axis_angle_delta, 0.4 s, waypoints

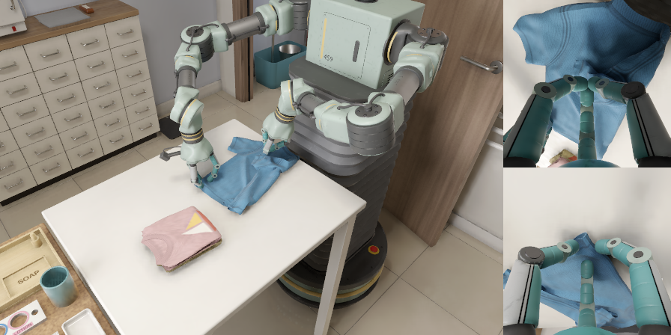R 564 -109 857, -4 11 -99, -82 -57 -3, 24, tips 0 -20 146, 18 10 147, -17 10 146. L 349 -47 903, 3 -35 -94, -79 57 -24, 1, tips 0 10 145, 7 -3 144, -7 -4 144. Base. Camera 1035 640 1642, -51 -57 -65, -74 67 0

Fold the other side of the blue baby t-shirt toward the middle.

right position: 0.0 0.0 -0.1; rotation: 0.96 0.24 0.16 0.2; gripper: 2.7; thumb: 0.0 0.0 0.0; index: 0.3 0.1 0.2; middle: 0.0 0.0 0.0
left position: 0.4 -0.6 -0.4; rotation: 0.77 -0.10 -0.63 9.1; gripper: 4.0; thumb: 0.0 1.9 0.1; index: 1.7 -1.2 0.3; middle: -1.7 -0.9 0.2
base: 0.0 0.0 0.0
